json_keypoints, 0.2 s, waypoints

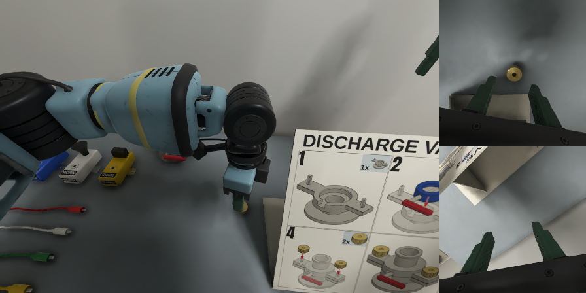R 537 -366 316, 0 0 -100, 44 90 0, 60. L 430 -34 77, -1 -5 -100, 96 -28 0, 52. Base. Camera 220 5 420, 73 4 -69, 6 -100 0
{"right": {"points": [536.2, -366.1, 436.0, 518.8, -401.7, 315.9, 554.2, -330.2, 316.0]}, "left": {"points": [431.6, -28.0, 197.2, 464.6, -43.6, 77.4, 395.6, -23.4, 77.3]}, "base": [0.0, 0.0, 0.000]}

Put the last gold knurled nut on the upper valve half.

{"right": {"points": [536.3, -366.0, 435.8, 518.7, -401.7, 315.8, 554.2, -330.2, 315.8]}, "left": {"points": [431.5, -27.7, 192.5, 464.5, -43.6, 72.7, 395.5, -23.2, 72.6]}}
